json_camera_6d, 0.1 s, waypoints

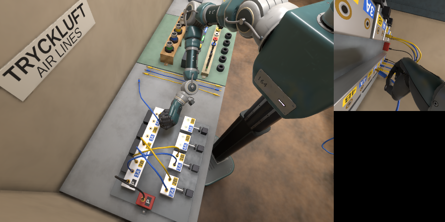R -42 57 761, -89 36 29, 19 85 -50, 0, tips 18 38 107, 19 52 108, 7 44 64, -10 43 57, -22 41 52. Base. Camera 821, 2 -48 -88
{"arm": {"position": [-0.042, 0.057, 0.761], "rotation": [0.423, 0.388, 0.819, 0.187, 0.847, -0.498], "gripper": 0.000, "thumb": [0.018, 0.038, 0.107], "index": [0.019, 0.052, 0.108], "middle": [0.007, 0.044, 0.064], "ring": [-0.010, 0.043, 0.057], "little": [-0.022, 0.041, 0.052]}, "base": [0.000, 0.000, 0.000]}

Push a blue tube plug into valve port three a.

{"arm": {"position": [-0.082, 0.083, 0.746], "rotation": [0.394, 0.400, 0.828, 0.189, 0.846, -0.499], "gripper": 0.000, "thumb": [0.020, 0.058, 0.093], "index": [0.023, 0.036, 0.097], "middle": [0.007, 0.044, 0.065], "ring": [-0.010, 0.043, 0.057], "little": [-0.021, 0.041, 0.053]}, "base": [0.000, 0.000, 0.000]}
